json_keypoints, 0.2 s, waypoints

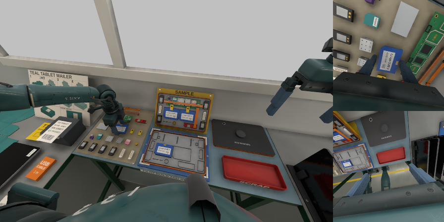R 386 -255 1058, 0 0 -100, 0 -100 0, 110. L 450 337 775, 0 1 -100, 99 12 0, 64. Base. Head 12 43. Camera 110 17 1269, 71 15 -69, 21 -98 0
{"right": {"points": [386.3, -255.3, 1178.4, 386.5, -190.2, 1058.4, 386.4, -320.2, 1058.3]}, "left": {"points": [450.6, 335.8, 895.4, 492.2, 341.6, 775.4, 408.5, 331.8, 775.4]}, "base": [0.0, 0.0, 0.000], "head": [0.209, 0.758]}

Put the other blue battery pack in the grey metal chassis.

{"right": {"points": [386.3, -255.3, 1178.4, 386.4, -190.3, 1058.4, 386.4, -320.3, 1058.3]}, "left": {"points": [450.6, 336.0, 895.5, 485.3, 341.0, 775.4, 415.5, 332.8, 775.5]}}
